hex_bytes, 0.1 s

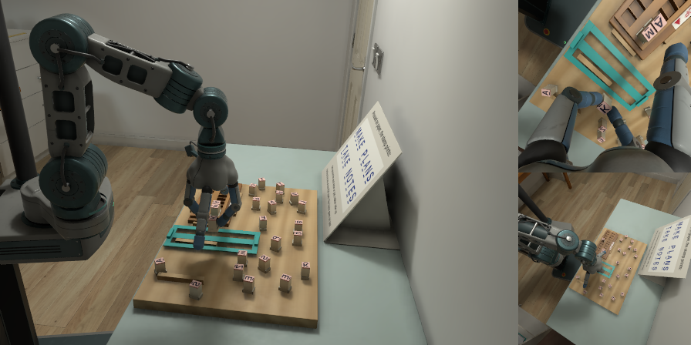R -87 520 832, 1 100 -1, 99 -1 -15, 17, tips 0 -18 157, 120 0 142, 0 18 157, -121 0 141. Base. Camera 635, 1 43 90, 100 -3 0

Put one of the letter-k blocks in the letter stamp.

97C7C27FD8077FD7E8E8B800800800800800800800800800800800800800800800
